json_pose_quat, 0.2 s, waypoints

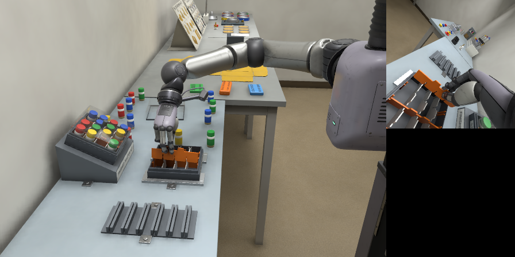R 506 -46 86, 1 9 -100, 13 99 9, 0, tips 12 33 104, 21 43 106, 5 45 105, -8 36 47. Base. Camera 367 752 533, 9 -90 -43, -100 -9 0
{"arm": {"position": [0.506, -0.046, 0.086], "rotation": [0.001, 0.065, 0.997, 0.044], "gripper": 0.000, "thumb": [0.012, 0.033, 0.104], "index": [0.021, 0.043, 0.106], "middle": [0.005, 0.045, 0.105], "ring": [-0.008, 0.036, 0.047]}, "base": [0.000, 0.000, 0.000]}

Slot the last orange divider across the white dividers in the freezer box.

{"arm": {"position": [0.508, -0.058, 0.078], "rotation": [0.000, 0.004, 0.999, 0.048], "thumb": [0.014, 0.042, 0.101], "index": [0.019, 0.038, 0.104], "middle": [0.005, 0.041, 0.103]}}
